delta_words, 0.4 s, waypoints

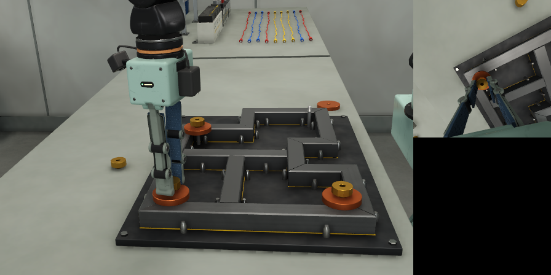R -69 322 661, 0 100 -2, 33 2 94, 28. Base. Camera 1251, -2 37 93, 100 5 0

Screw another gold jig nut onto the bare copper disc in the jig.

R near 1 cw 2 close 28 B500500500
